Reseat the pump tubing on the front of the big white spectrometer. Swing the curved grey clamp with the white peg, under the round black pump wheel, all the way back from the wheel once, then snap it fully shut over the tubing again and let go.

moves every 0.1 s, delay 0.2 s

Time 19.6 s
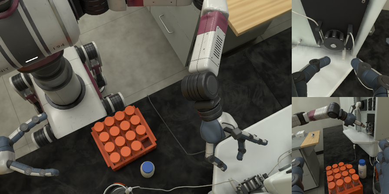C570 R436691286596507526526508404126t500425645i523574647m500574647r477574647e304661275 L559707278542558430414501449032t500526645i523401632m500477647r477401632e547677397

L511518488500500499500t500487496i500498498m500517494r500498498
L508514489t500501502i500496496m500493503r500496496
L505510492501500499500t500495499i500499499m500507498r500499499
L503506495t500504503i500498498m500490504r500498498e499506494
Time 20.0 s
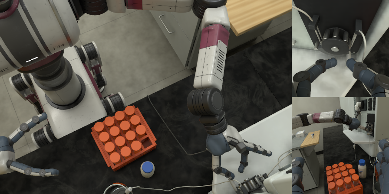C570 R436691286596507526526508404126t500425645i523574647m500574647r477574647e304661275 L565716272544557430414503448013t500519643i523400631m500488643r477400632e547680391

L501505498
L500507500500500499500r500499499
L500508500501500497500
L500509500502500496500t500502500
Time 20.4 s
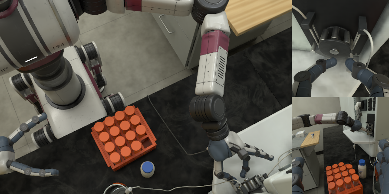C570 R436691286596507526526508404126t500425645i523574647m500574647r477574647e304661275 L566720269544557431414504448017t500519644i523398630m500484646r477398630e547682389

L501513500504499495500
L502516501504499495500
L504516501504500494500
L504512502504500494500
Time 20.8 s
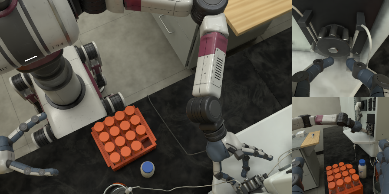C570 R435691286596507526526508404126t500425645i523574647m500574647r477574647e304661275 L566722269547556432415509448022t500521645i523398629m500481646r477398629e547683388

L502507502503500496500
L501505500501500497500
L501503500
hold
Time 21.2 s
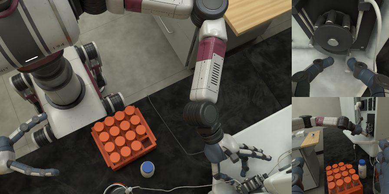C570 R436691286596507526526508404126t500425645i523574647m500574647r477574647e304661275 L567727270551556435416518449023t500521645i523398629m500481646r477398629e546684386

hold
Lt500499500
L499501500
L496504498
L493508496t500496500m500504500
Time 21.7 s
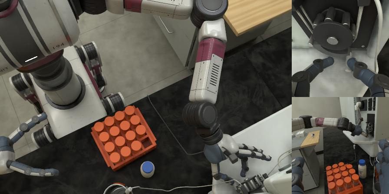C570 R436691286596507526526508404126t500425645i523574647m500574647r477574647e304661275 L568727270552555435416519449023t500521645i523398629m500481646r477398629e546684386

L493510496t500495500m500505500
L496510498t500501500m500505500
L499507500m500505500
L500504500m500505500
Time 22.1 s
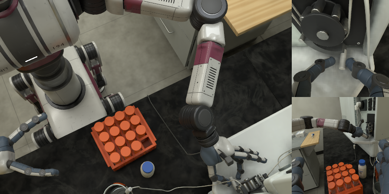C570 R436691286596507526526508404126t500425645i523574647m500574647r477574647e304661275 L565731268552555435416519449016t500518645i523398629m500485647r477398629e546685384

L500502500m500505500
Lm500505500
Lt500499500m500502499
Lt500491497i500502502m500512494r500502502
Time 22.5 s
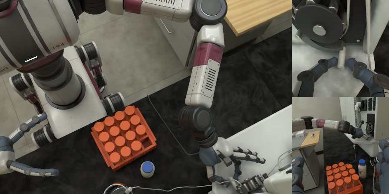C570 R436691286596507526526508404126t500425645i523574647m500574647r477574647e304661275 L565732269552555435416519449014t500521645i523398629m500490647r477398629e546686384

L499499499500500502500t500481492i500505504m500527484r500505504
L498497499499500504500t500473486i500506505m500539472r500506505
L496494498496500507500t500474486i500506505m500539470r500506505
L495490498494500510500i500506505m500540469r500506505
L494487498494501510500i500507505r500507505
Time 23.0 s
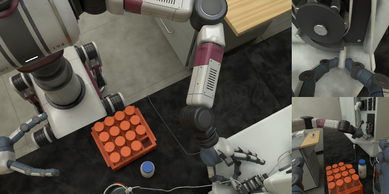C570 R436691286596507526526508404126t500425645i523574647m500574647r477574647e304661275 L565732268551556435416517449004t500515643i523402632m500493645r477402633e546686384

L493484497494501509500i500507504r500507504
L494484498495500508500i500507504r500507504
L497491500496500507500t500475486i500507504m500540470r500507504
L499496500497500505500i500507504m500536472r500507504
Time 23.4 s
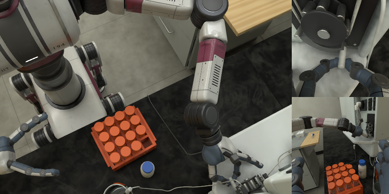C570 R436690286596507526526508404126t500425645i523574647m500574647r477574647e304660275 L563729267543557430414501448003t500514643i523410638m500493645r477410639e546685387

L499491500498500503500t500478488i500507504m500532475r500507504
L499491500i500507503m500533474r500506503
Lt500508504i500480486m500498504r500480486
hold
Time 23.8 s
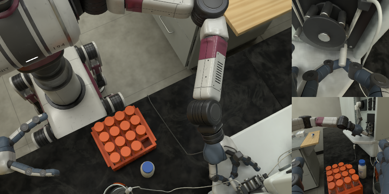C570 R436691286596507526526508404126t500425645i523574647m500574647r477574647e304661275 L563728267539558429415493448000t500511641i523417643m500500643r477418643e547684388

Lm500500502
Lt500494498i500494496m500511494r500494495
Lt500480491i500503502m500531480r500503503
Lt500471484i500506505m500543466r500505504
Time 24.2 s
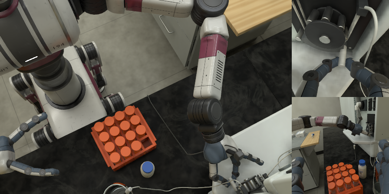C570 R436690286596507526526508404126t500425645i523574647m500574647r477574647e304660275 L563726267539558428415492448006t500517645i523400631m500493649r477400631e547684388

L498500500t500478488m500535474
L499500501500500498500t500499498i500499499m500507492r500499499
L498500503t500522502i500495496m500475500r500495496
L497500506t500528502i500494495m500465500r500494495
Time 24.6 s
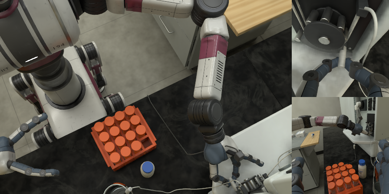C570 R436691286596507526526508404126t500425645i523574647m500574647r477574647e304661275 L563726267539558428415492448000t500513643i523403634m500495647r477403634e547684388

L495500512501500499500t500528501m500463500
L494499516t500516500m500480500
L492496521501500499500t500507499m500494499e501501518
L489491525t500502500m500501500
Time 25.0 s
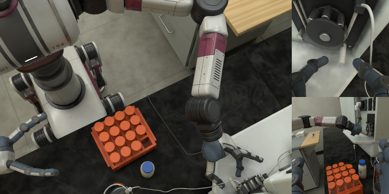C570 R436691286596507526526508404126t500425645i523574647m500574647r477574647e304661275 L562726269540557428415494448053t500535645i523398630m500465647r477398630e547684390

L488485528501500499500
L489479529501500499500
L490475528501500499500
L491471526501500499500
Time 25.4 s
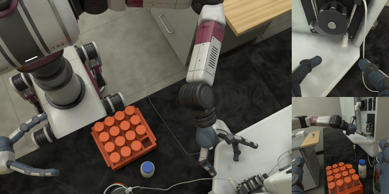C570 R436691286596507526526508404126t500425645i523574647m500574647r477574647e305661275 L557722280541557429415496448065t500542645i523398629m500459646r477397629e547683399

L492470523501500499500
L493470520501500498500
L495474515
L497481510
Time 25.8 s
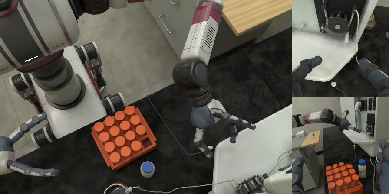C570 R436691286596507526526508404126t500425645i523574647m500574647r477574647e305661275 L553710291542557429415498448065t500542645i523398629m500460646r477397629e547679409

L499489505501500500500
hold
hold
L500500500
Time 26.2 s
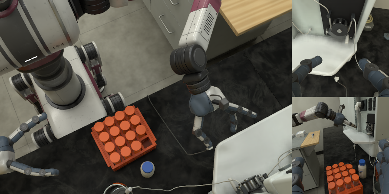C570 R436691286596507526526508404126t500425645i523574647m500574647r477574647e304661275 L552702296543557430415500448065t500542645i523397629m500460646r477397629e546677413

hold
hold
hold
hold
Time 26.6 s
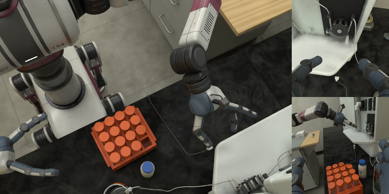C570 R436691286596507526526508404126t500425645i523574647m500574647r477574647e304661275 L552702296543557430415500448065t500542645i523397629m500460646r477397629e546677413

hold
hold
hold
hold
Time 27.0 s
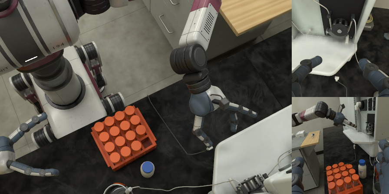C570 R436691286596507526526508404126t500425645i523574647m500574647r477574647e304661275 L552702296543557430415500448065t500542645i523397629m500460646r477397629e546677413

hold
hold
hold
hold
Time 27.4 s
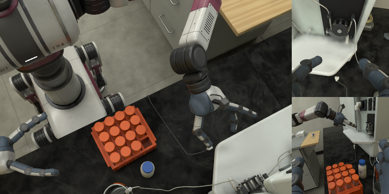C570 R436691286596507526526508404126t500425645i523574647m500574647r477574647e304661275 L552702296543557430415500448065t500542645i523397629m500460646r477397629e546677413

hold
hold
hold
hold
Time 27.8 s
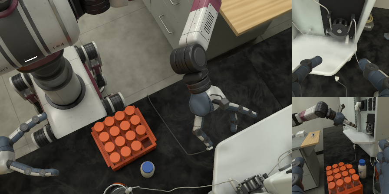C570 R436691286596507526526508404126t500425645i523574647m500574647r477574647e304661275 L552702296543557430415500448065t500542645i523397629m500460646r477397629e546677413

hold
hold
hold
hold
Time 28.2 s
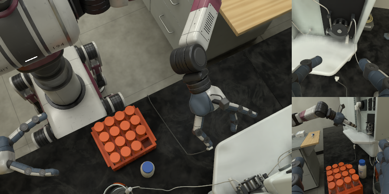C570 R436691286596507526526508404126t500425645i523574647m500574647r477574647e304661275 L552702296543557430415500448065t500542645i523397629m500460646r477397629e546677413

done
